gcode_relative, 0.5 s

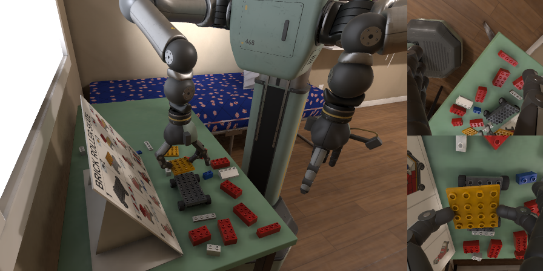R 504 -36 93, -2 0 -100, -90 43 2, 53, tips 0 -36 133, 23 79 144, 0 34 133, -23 79 144. L 378 298 170, 0 0 -100, 100 -1 0, 126, tips 0 76 145, 23 -74 147, 0 -74 147, -23 -74 147. Base. Camera 927 355 530, -70 -51 -50, -62 79 5

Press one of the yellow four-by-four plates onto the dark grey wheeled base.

T1 G91 G1 X18.8 Y61.8 Z-32.7 A0.0 B0.3 C-5.6 S37.8
